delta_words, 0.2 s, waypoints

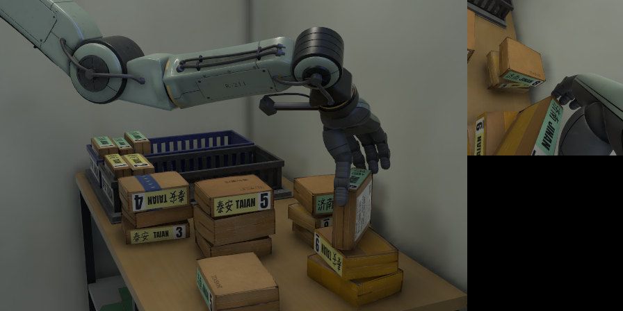R 201 342 1004, 21 97 -9, 40 0 92, 115, tips 20 -31 137, 27 143 137, 6 144 138, -17 145 133. Base. Camera 521, 0 27 96, 100 1 0

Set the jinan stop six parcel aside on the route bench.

R up 1 tipaway 2 tipleft 3 close 1t500500500m500500500r500499500 B500500500
